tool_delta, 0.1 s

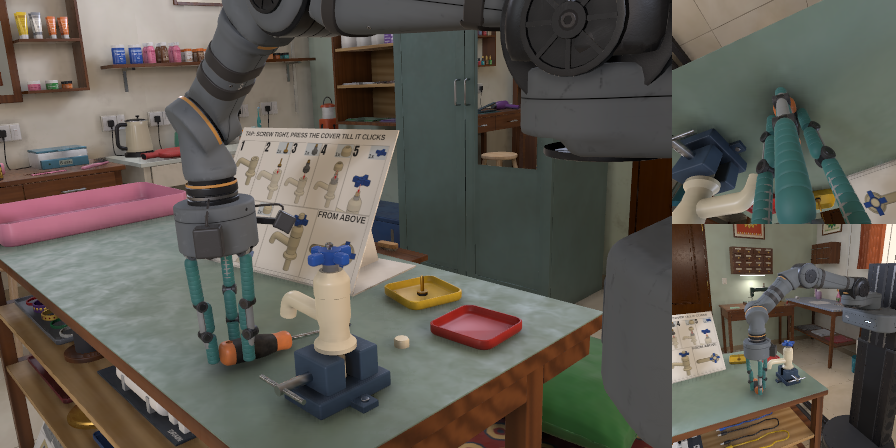R -158 341 740, 2 100 1, -88 1 47, 37. Base. Camera 365, -1 24 97, 100 6 0

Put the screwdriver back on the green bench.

R500500500500500500492
